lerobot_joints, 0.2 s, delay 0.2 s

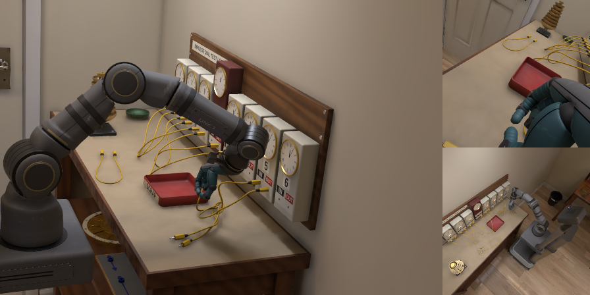R joints -6 40 -25 81 46 93 -110, 454 16 99, -32 0 -95, 1 100 0, 2, tips 15 28 90, 16 48 92, 5 37 62. Torso joints 533. Base. Camera -147 -1386 760, 40 86 -33, 92 -39 9
{"j1.pos": -6.1, "j2.pos": 39.9, "j3.pos": -24.7, "j4.pos": 81.0, "j5.pos": 45.6, "j6.pos": 93.4, "j7.pos": -110.4, "grip.pos": 2, "thumb_x.pos": 14.7, "thumb_y.pos": 27.8, "thumb_z.pos": 90.3, "index_x.pos": 15.7, "index_y.pos": 47.8, "index_z.pos": 92.1, "middle_x.pos": 5.4, "middle_y.pos": 36.6, "middle_z.pos": 62.2, "t1.pos": 533.1, "forward.pos": 0.0, "left.pos": 0.0, "turn_left.pos": 0.0}

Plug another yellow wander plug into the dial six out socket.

{"j1.pos": 1.4, "j2.pos": 58.2, "j3.pos": -25.2, "j4.pos": 67.4, "j5.pos": 44.4, "j6.pos": 104.2, "j7.pos": -109.1, "grip.pos": 0, "thumb_x.pos": 14.7, "thumb_y.pos": 32.2, "thumb_z.pos": 90.3, "index_x.pos": 15.7, "index_y.pos": 42.8, "index_z.pos": 91.1, "middle_x.pos": 5.3, "middle_y.pos": 36.6, "middle_z.pos": 62.3, "t1.pos": 532.9, "forward.pos": 0.1, "left.pos": 0.1, "turn_left.pos": 0.0}
